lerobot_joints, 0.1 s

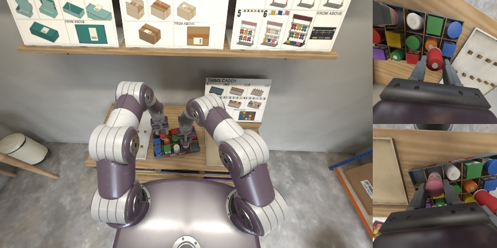R joints -29 50 32 72 1 26 16, 439 24 956, -1 0 -100, -22 98 1, 43. L joints -2 44 33 77 0 26 14, 484 175 979, 0 0 -100, -21 98 0, 41. Torso joints 893. Base. Camera 15 4 1757, 57 2 -82, 4 -100 0
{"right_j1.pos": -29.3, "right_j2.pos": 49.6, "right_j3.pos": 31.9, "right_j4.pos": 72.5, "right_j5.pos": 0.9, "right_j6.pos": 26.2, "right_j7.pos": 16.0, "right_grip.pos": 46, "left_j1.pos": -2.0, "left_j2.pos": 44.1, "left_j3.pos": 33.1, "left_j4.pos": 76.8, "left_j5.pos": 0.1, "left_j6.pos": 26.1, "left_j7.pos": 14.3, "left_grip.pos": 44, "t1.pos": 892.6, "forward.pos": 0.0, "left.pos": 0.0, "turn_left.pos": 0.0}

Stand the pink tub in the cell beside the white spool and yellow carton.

{"right_j1.pos": -29.1, "right_j2.pos": 53.8, "right_j3.pos": 32.4, "right_j4.pos": 69.9, "right_j5.pos": 1.5, "right_j6.pos": 23.4, "right_j7.pos": 15.3, "right_grip.pos": 35, "left_j1.pos": -1.9, "left_j2.pos": 44.0, "left_j3.pos": 33.1, "left_j4.pos": 76.8, "left_j5.pos": 0.1, "left_j6.pos": 26.1, "left_j7.pos": 14.2, "left_grip.pos": 32, "t1.pos": 892.7, "forward.pos": -0.1, "left.pos": 0.1, "turn_left.pos": 0.0}
